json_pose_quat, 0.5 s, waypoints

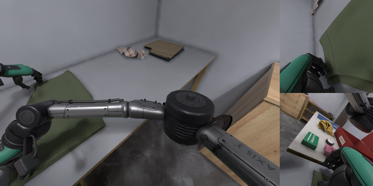R 255 346 28, -24 22 -95, -50 81 32, 36, tips 15 21 124, 21 72 126, 4 73 125, -13 73 121, -28 75 109. L 647 558 27, 19 29 -94, -85 53 -1, 37, tips 15 -21 124, 21 -73 125, 4 -73 125, -13 -73 122, -27 -75 109. Base. Head 0 27. Camera 227 0 382, 71 0 -71, 0 -100 0
{"right": {"position": [0.255, 0.346, 0.028], "rotation": [0.087, 0.276, -0.947, -0.141], "gripper": 0.036, "thumb": [0.015, 0.021, 0.124], "index": [0.021, 0.072, 0.126], "middle": [0.004, 0.073, 0.125], "ring": [-0.013, 0.073, 0.121], "little": [-0.028, 0.075, 0.109]}, "left": {"position": [0.647, 0.558, 0.027], "rotation": [0.153, -0.479, 0.860, 0.081], "gripper": 0.037, "thumb": [0.015, -0.021, 0.124], "index": [0.021, -0.073, 0.125], "middle": [0.004, -0.073, 0.125], "ring": [-0.013, -0.073, 0.122], "little": [-0.027, -0.075, 0.109]}, "base": [0.000, 0.000, 0.000], "head": [-0.001, 0.472]}

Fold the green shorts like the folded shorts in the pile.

{"right": {"position": [0.246, 0.357, 0.029], "rotation": [0.097, 0.256, -0.949, -0.157], "gripper": 0.037, "thumb": [0.015, 0.022, 0.124], "middle": [0.004, 0.072, 0.125]}, "left": {"position": [0.640, 0.566, 0.028], "thumb": [0.015, -0.020, 0.124], "little": [-0.028, -0.075, 0.109]}}
